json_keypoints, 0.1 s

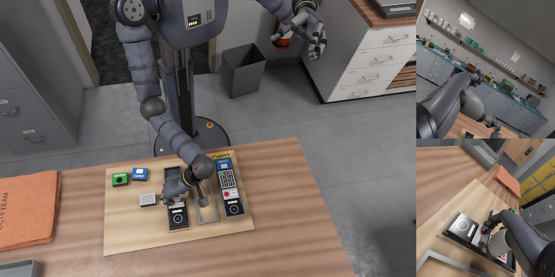R 520 -354 58, 1 0 -100, -39 -92 0, 24, tips 15 28 124, 23 66 124, 6 66 124, -10 40 66, -22 39 59. L 494 52 554, 22 -95 -22, -96 -16 -24, 96, tips 15 12 123, 21 -106 124, 4 -106 125, -13 -107 122, -28 -104 102. Camera 871 -458 1011, -45 30 -84, 54 84 1
{"right": {"points": [518.6, -354.0, 177.9, 528.6, -334.0, 58.0, 511.6, -374.2, 57.8], "thumb": [14.9, 27.6, 123.6], "index": [23.2, 66.2, 124.4], "middle": [6.0, 66.5, 123.6], "ring": [-10.1, 40.2, 65.8], "little": [-21.6, 39.3, 59.3]}, "left": {"points": [468.5, 166.5, 581.4, 438.9, 43.1, 540.6, 549.9, 61.8, 568.4], "thumb": [15.0, 12.0, 123.1], "index": [21.1, -105.6, 124.2], "middle": [4.0, -106.2, 125.3], "ring": [-12.6, -106.9, 121.5], "little": [-28.1, -104.4, 102.2]}}

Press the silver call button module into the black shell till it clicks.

{"right": {"points": [518.2, -354.6, 154.9, 529.0, -329.3, 35.0, 508.1, -378.7, 34.7], "thumb": [14.9, 21.6, 124.6], "index": [24.2, 71.2, 125.4], "middle": [6.1, 70.7, 125.9], "ring": [-10.1, 40.2, 65.2], "little": [-21.4, 39.3, 59.3]}, "left": {"points": [467.3, 167.2, 580.5, 437.6, 43.9, 539.6, 548.7, 62.5, 567.4]}}
